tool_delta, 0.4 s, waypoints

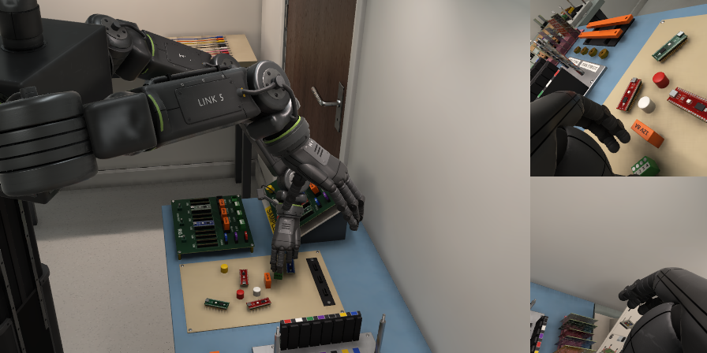R 96 517 727, 0 100 0, 97 0 -24, 81, tips 13 -10 103, 18 89 104, 3 90 105, -11 90 102, -24 88 86. L 63 972 1146, 0 100 -1, 17 1 99, 30, tips 12 -18 105, 20 -61 105, 5 -60 105, -8 -34 55, -18 -32 50. Base. Camera 1020, 2 54 84, 100 -3 0

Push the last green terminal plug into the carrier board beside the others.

R500501500500500500500 L498499527499500499487t500493500i500508500m500507500r500500501l500500500 B500500500
